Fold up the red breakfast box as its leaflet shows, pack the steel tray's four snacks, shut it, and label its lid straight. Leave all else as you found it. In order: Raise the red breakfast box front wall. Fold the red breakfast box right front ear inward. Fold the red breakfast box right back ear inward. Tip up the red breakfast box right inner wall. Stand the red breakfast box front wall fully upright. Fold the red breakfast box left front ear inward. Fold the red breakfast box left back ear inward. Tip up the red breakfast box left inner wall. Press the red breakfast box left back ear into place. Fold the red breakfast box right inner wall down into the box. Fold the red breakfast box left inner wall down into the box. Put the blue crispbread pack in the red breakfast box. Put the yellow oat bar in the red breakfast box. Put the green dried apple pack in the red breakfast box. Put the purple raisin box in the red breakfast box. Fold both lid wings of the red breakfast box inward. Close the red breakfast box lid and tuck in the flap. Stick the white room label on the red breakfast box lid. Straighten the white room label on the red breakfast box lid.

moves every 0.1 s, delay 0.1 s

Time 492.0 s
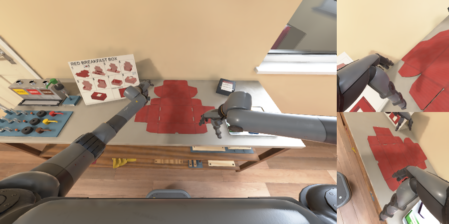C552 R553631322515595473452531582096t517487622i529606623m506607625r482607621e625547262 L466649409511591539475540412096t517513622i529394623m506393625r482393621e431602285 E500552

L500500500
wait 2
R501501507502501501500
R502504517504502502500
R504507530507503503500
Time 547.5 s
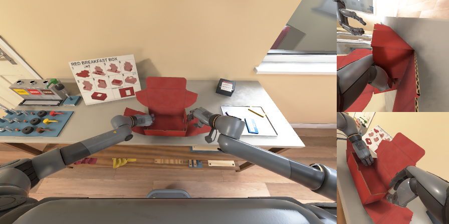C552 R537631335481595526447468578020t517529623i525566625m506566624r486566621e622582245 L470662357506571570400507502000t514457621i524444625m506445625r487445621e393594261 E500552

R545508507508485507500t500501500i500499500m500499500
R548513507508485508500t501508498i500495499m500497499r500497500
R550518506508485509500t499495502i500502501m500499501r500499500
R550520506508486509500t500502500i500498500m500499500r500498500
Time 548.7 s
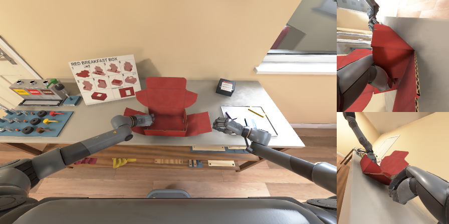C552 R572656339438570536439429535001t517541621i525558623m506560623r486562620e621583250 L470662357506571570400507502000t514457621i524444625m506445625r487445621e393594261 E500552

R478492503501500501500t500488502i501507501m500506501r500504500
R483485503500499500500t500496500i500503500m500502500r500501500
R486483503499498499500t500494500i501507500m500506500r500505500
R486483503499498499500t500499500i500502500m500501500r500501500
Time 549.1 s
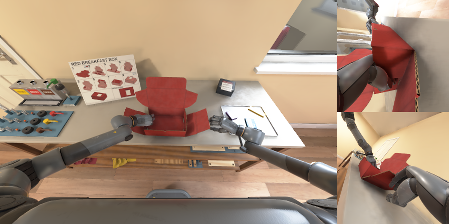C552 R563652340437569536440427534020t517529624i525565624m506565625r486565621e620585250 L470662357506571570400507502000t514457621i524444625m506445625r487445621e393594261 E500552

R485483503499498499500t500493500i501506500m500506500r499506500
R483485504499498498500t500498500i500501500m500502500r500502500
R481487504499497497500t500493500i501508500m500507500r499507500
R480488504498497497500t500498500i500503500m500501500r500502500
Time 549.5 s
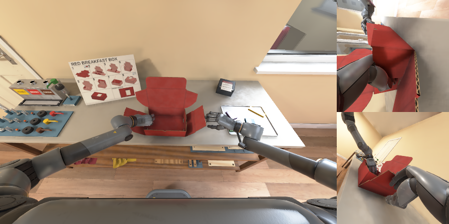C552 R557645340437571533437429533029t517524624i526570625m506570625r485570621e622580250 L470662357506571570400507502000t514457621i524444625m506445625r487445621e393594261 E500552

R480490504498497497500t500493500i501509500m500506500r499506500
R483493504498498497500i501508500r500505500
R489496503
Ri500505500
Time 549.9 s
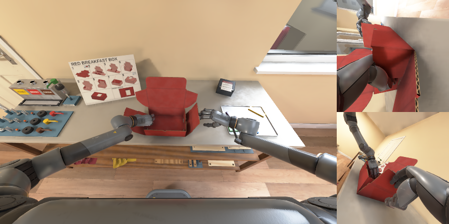C552 R549640341440574529433433532043t517518624i526578625m506576625r485576621e623577252 L470662357506571570400507502000t514457621i524444625m506445625r487445621e393594261 E500552

R499501502500499500500
Ri500501500
hold
Ri500499500
Ri500498500
R498502503i500497500
R498503504
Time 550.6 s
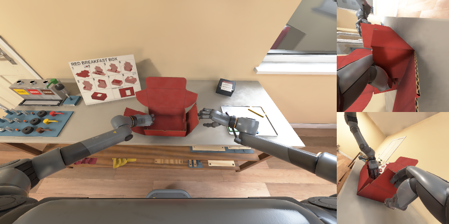C552 R549640341439574528433433531045t517517624i527580625m506577625r485577621e623577253 L470662357506571570400507502000t514457621i524444625m506445625r487445621e393594261 E500552

Ri500498500
hold
hold
R490499504499499498500t500498500i500502500m500502500r500502500
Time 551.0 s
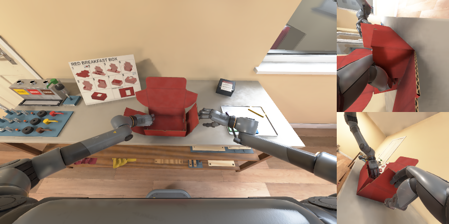C552 R549641341439574528433433531044t517517624i526577625m506577625r485577621e623578253 L470662357506571570400507502000t514457621i524444625m506445625r487445621e393594261 E500552

R479497505498498496500i500503500m500503500
R471495506497497495500t500496500i501505500m500505500r500504500
R467496507497495494500t500498500m500502500r500502500
R467500508497494494500t500495500i501507500m500504500r500504500
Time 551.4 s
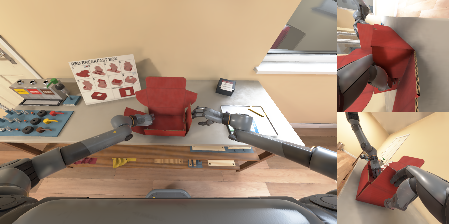C552 R541639342442578525429437531048t517515624i526579625m506579625r484580621e622577257 L470662357506571570400507502000t514457621i524444625m506445625r487445621e393594261 E500552

R468505510498492494500t500498500m500501500r500501500
R471511510498490494500t500496500i501507500m500503500r500503500
R475515511499490494500t500501500i500505501m500500499r500500501
R481517511500490492500t500501500
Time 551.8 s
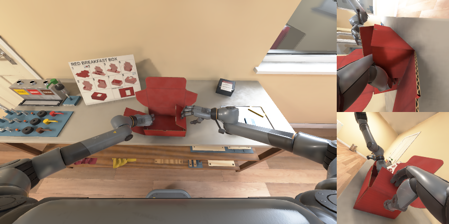C552 R527642345447584515419445522056t517511624i527583624m506583625r484583621e617576269 L469662357506571570400507502000t514457621i524444625m506445625r487445620e392594261 E500552

R487517510501490490500t500503500i500498500m500497500r500497500
R492514508502492487500t500505500m500499501
R494511506502494484500t501515498i499491499m500497500r500496500
R496509506502495482500t502528494i499485498m500493499
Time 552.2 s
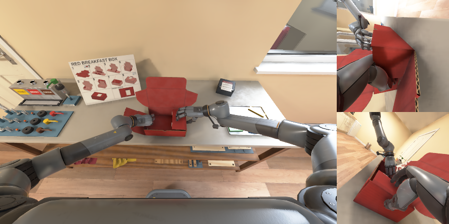C552 R523647347457590511411456511052t517513624i527583625m506581624r484581621e610575280 L470662357506571570400507502000t514457621i524444625m506445625r487445621e393594261 E500552

R497508505502497482500t502528493i499484498m500491498r500496500
R496507505501498484500t501521495m500492499r500497500
R496507503501499485500t501517496i499489498m500493499r501493500
R496511504502499487500t501517496i499489498m500494499r501493500
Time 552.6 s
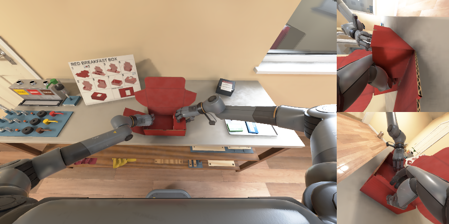C552 R523651349483598513402482505029t517527621i526572624m506573623r485576621e606565289 L469662357506570571400507502000t514457622i524444625m506445625r487445620e392594261 E500552

R496516504502499489500t501512498i499492499m500496500r500495500
R496520505501499492500t500503499i500500501m500501500r500502500
R496522504499500495500t500498500i500505501r500504500
R496521503498500497500r500503500 L496512501
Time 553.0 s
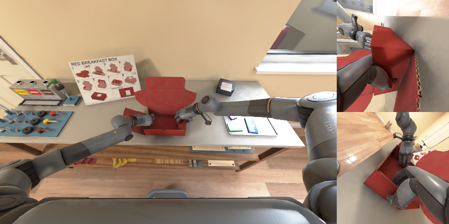C552 R524656350498599516400497503024t516528621i525568624m506569623r485572621e601560295 L469662357506570571400507502000t514457622i524444625m506445625r487445620e393594261 E500552

R497518502498500498500t500495502i500502501m500503502r500497500
R500512501t501504501i500496500m500501502r501493500
R502506501t502516497i499490498m500497500
Rt504530490i499482495m500491497
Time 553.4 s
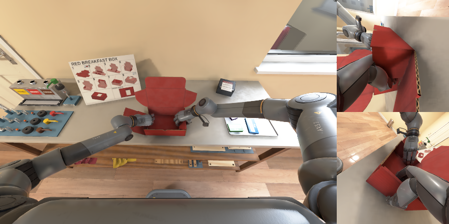C552 R524662350500599514400500503030t516525623i526571625m506572625r485570621e598563297 L470662357506571571400507502000t514457622i524444625m506445625r487445620e393594260 E500552

R503502502t505536485i498478493m500489496r501493498
R503501502m500491497r501492498
R502501501t505533485i498478493m500490497
R499500501t505530486i498480493m500491498r500494498
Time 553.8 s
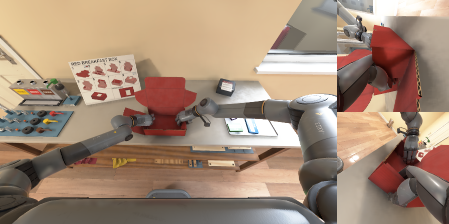C552 R525662350500599514400500504011t517536621i525563623m506565622r486564620e599563296 L469662357506571571400507502000t514457622i524444625m506445625r487445620e393594260 E500552

R497499501t505527487i499484494m500493499r500496499
R498499502i499484494m500494499
R499499502t505527487i499483494m500493498
R500499501t505528486i498482493m500492497r500497499
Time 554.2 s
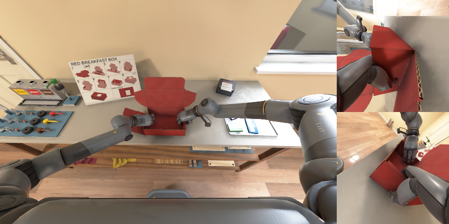C552 R526662350500599514400500504004t517540620i525560623m506561622r486562620e600563295 L469662357506570571400507502000t514457622i524443625m506445625r487446620e393594260 E500552

R501500501i498481493m500491497r500496499
R501500502i498480492m500490497
R501501502
hold
R501501502
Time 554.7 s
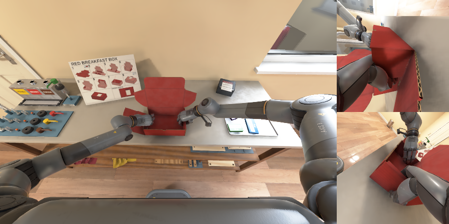C552 R527661350500599514400499503003t517541620i525560624m506561623r486562620e600563295 L470662357506570571400507502000t514457622i524443625m506445625r487446620e393594260 E500552

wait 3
R501502501506500499500
R501503501513500498500
R500503500517501499500
R500504501518501499500t505530484i498479491m500488494r500496499
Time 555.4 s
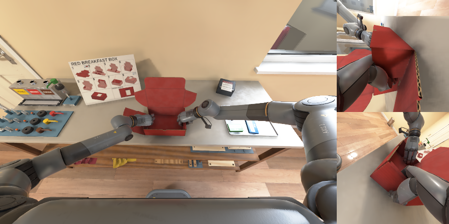C552 R527662350500598519400500503003t516540621i525560624m506561623r486561620e602563293 L470662357506571571400507502000t514457622i524443625m506445625r487446620e393594260 E500552

R500505501518500499500
R501506502518500498500i498481493
R501507502518500498500
R501509502518500498500
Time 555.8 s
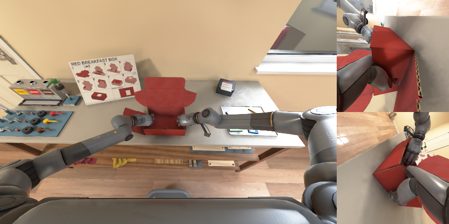C552 R526662350501589546400499503003t516539621i524558623m506559623r486560620e607568288 L469662357506570571400506501000t514457622i524443625m506445625r487446620e393594261 E500552

R502511502517500498500t506534482i499483493r500497499
R503512503516500498500i499482492m500492497r500497499
R503513503513499498500
hold
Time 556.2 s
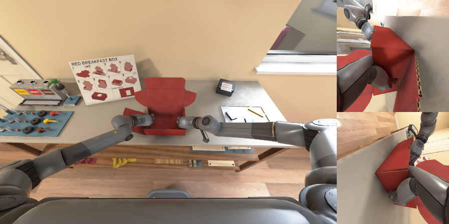C552 R526662351503579561400499505003t517538622i524557623m506558623r486559620e610573283 L470662358506570571400506501000t514457622i524443625m506445625r487446620e394595261 E500552

hold
hold
R502514500
hold
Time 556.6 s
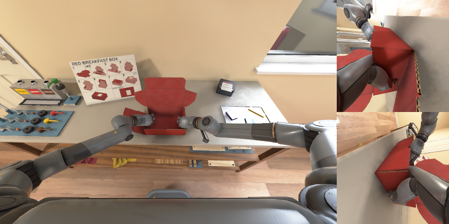C552 R526661352503578562400499506003t518538622i524557624m506559624r486560620e610574283 L470662358505570571400506501000t514457622i524443625m506445625r487446620e394595261 E500552

Rt504531484i499482492m500492496
Rt503524489i499486494m500494497r500497499 L499513501
Rt502519492i499489496m500495498r500498500
Rt501516494i499491497m500496499
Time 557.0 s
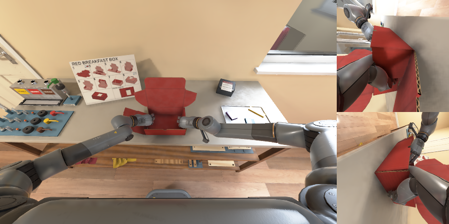C552 R527661352504578562400499506004t518539622i525558624m506560624r486561620e610574283 L470662358505570571400506501000t514457622i524443625m506445625r487446620e394595261 E500552

R502515499508497499500t500514495i499492497m500496499 L498512501
Rt499512496m500497499
Rt499510496i499493497
Rt499509497i499493498
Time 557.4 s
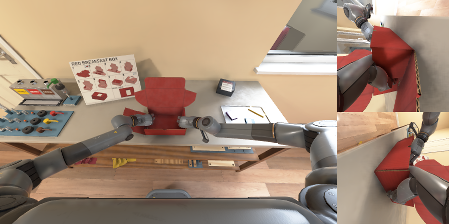C552 R527661352504577564400500506005t520538622i525559624m506561624r486561621e610574283 L470662358505571571400506501000t514457622i524443625m506445625r487446620e394595261 E500552

Ri499494498
R501515497504497500500t499512495i499492497m500496498 Lt506474487i498519492m500510495
R500512500499496500500t501524489i499485494m500492497r500495498 L498509501t502491497i499506498m500504499r500501500
R499508503493495500500t503533482i498479491m500489495r500494498 L498507500t500501500i500499500m500499500r500499500
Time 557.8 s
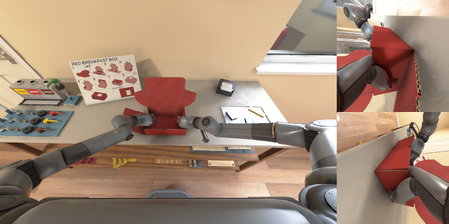C552 R527661352504577563400500506005t519539622i525559624m506561624r486561621e610573283 L470662358505571571400506501000t514457622i524443625m506445625r487446620e394595261 E500552

R498504506490495501500 L498505501t500501500i500499500m500499500r500498500
R498500508489496502500t504533482i498479491 L498501501t500499500i500501500m500500499r500500499
R498500506493498502500 L497494500500501499500t500499500i500501500r500499500
Ri498479490 L496485498497500498500t500502499i500498499m500497499r500497500
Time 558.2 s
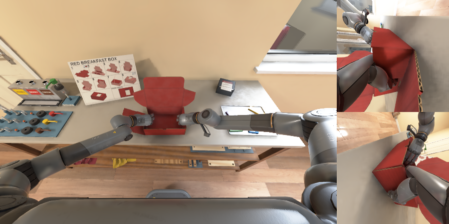C552 R525661353501586551400501500003t518539622i525558624m506559624r486560620e607568287 L469661356505571570400506501001t514460622i525441626m506444625r487445620e393594259 E500552

R499501499499500500500 L495472497494498496500t501508500i501493499m500491500r499492501
R499501499 L495463496490498495500t502505500i500498499m500496499r500498501
L495460496488498495500t502509501i500495500m500494500r500494501
L494461496487498494500t501505501i500499500m500498500r500497500
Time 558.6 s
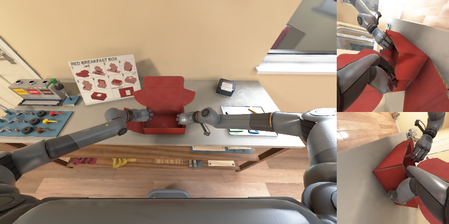C552 R525661353500586550400500500003t518539622i525558624m506559623r486559620e606568288 L467649355508578562401511498011t516466622i525437625m506438625r486440621e387584262 E500552

R501501500 L489469494486497493500t501505501i500497500m500497500r500495500
R501501500 L481477494487497491500i500499500
L474485492487496489500e490480489
L470489492487496487500e491497479
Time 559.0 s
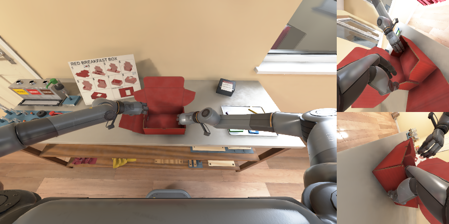C552 R525661353500586550400500500003t518539622i525558624m506559623r486559620e607568287 L461637351515587547403522490019t517471623i525435625m506435625r486435621e381566264 E500552

L466494490488496486500
L463496491489495485500
L458502491491494485500
L454506492492493484500t500499500i500501500r500501500
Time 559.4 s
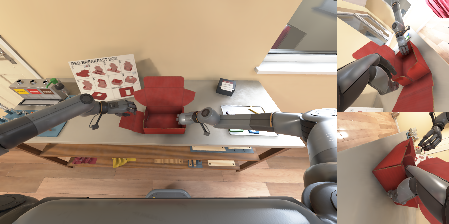C552 R525661353500586550400500500003t518539622i525558624m506559623r486559620e607568287 L446634347531589533410539478020t517471623i525435625m506435625r486435621e378566254 E500552

L452509492493492484500m500501500e502525475
L452511492494492485500e506533475
L458518492496494486500e512539481
L468524495498496487500e517539492
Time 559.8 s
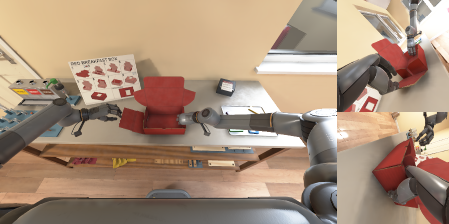C552 R525661353500586550400500500003t518539622i525558624m506559623r486559620e607568287 L427637343547583530424555465018t517470623i525436625m506436624r486436621e379576243 E500552

L480531499500499488500e520536505
L491535501503501490500t500501500e521532514
L501531503504501493500
L508524502503501494500t500503500i500497500m500497500r500497500
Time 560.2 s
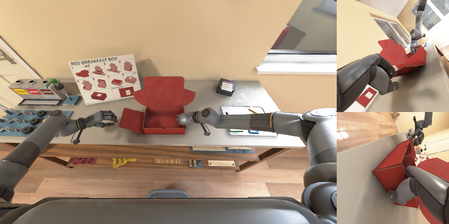C552 R525661353500586550400500500003t518539622i525558624m506559623r486559620e607568287 L420650342560573532435568465018t517471623i525436625m506436624r486436621e386591244 E500552

L517512502502501496500
L523501501501501497500
Rt504534481m500492497 L523490501501502499500t500503500i500496500m500497500r500497500
L520483501500502501500
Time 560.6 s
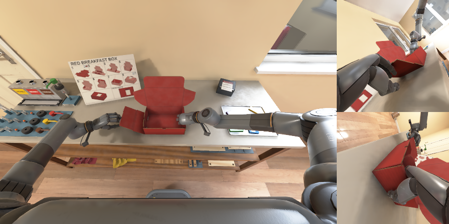C552 R525661353500586550400500500003t518539622i525558624m506559623r486559620e607568287 L427653343565568533439573469023t517473623i525433625m506433624r486433621e392598247 E500552

L518481500499502502500t500505500i501494500m500495500r500495500
L519482500499503502500t500502500i500497500m500498500r500498500
L520485501499503503500t500506500i501493500m500495500r500495500
L521487501498503503500t500503500i500497500m500498500r500498500
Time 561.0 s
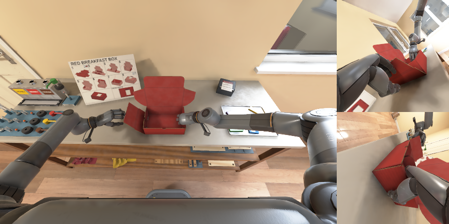C552 R525661353500586550400500500003t518539622i525559624m506559624r486559620e607568287 L436646343564571530436571470032t517477623i526428625m506429625r485429621e390596245 E500552

L520489501498503503500t500506500i501493499m500494500r499494500
L517491501499503503500i501494499m500496500
L510495500
Li500496500r500499500
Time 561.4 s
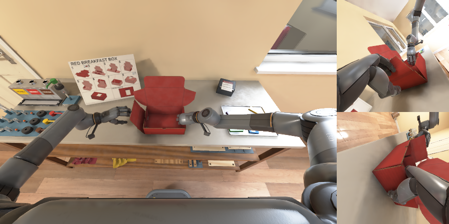C552 R525661353500586550400500500003t518539622i525559624m506559624r486559620e607568287 L443641344562574526431567472043t517482623i526422624m506423625r485423621e388593246 E500552

hold
Li500499501
Li500500501
Li500501501
Li500502500
L500499500i500502500
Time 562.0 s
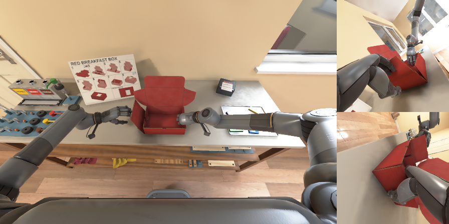C552 R525661353500586550400500500003t518539622i525559624m506559624r486559620e607568287 L444641343562574526432567472045t517483623i527421625m506423625r485423621e388593246 E500552

Li500502500
hold
Li500501500
hold
L506499501499500501500t500502500i500498500m500498500r500498500
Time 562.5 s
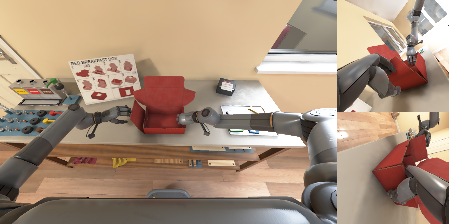C552 R525661353500586550400500500003t518539622i525559624m506559624r486559620e607568287 L444641343562574526432567472043t517483623i526424625m506423625r485423621e388593245 E500552

L515497503499502503500i500497500
L524495505499503505500t500505500i501494500m500496500r500496500
L529494506498504506500i501494500
L532496507498505506500t500505500i501492499m500496500r500496500e501492520
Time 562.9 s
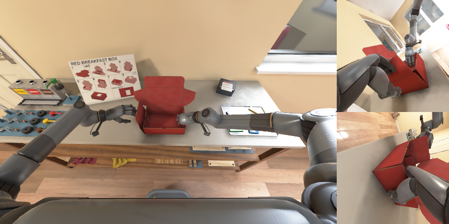C552 R525661353500586550400500500003t518539622i525559624m506559624r486559620e607568287 L451640345559577523427563473049t517486623i526421625m506420625r484420621e387592248 E500552

Ri498478489 L532502508498506506500i501493499m500497500r500497500
L530508508498508506500i501494500
L526512508499510506500
L521515508501510508500t500498500i500497500m500501500r500501500
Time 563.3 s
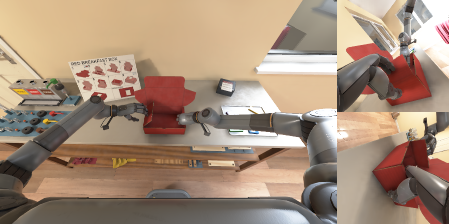C552 R526661353500586550400500500003t518539622i525558624m506559623r486559620e607569287 L463642348554583514420556480057t516490623i527416624m506417625r484417621e390591258 E500552

L515516507502510509500i500499500
L510514506502509512500t500496500i500505500m500503500r500503500
L507512505503507515500i499506500r500503500
L505509504503505517500t500496500m500504500r500504500
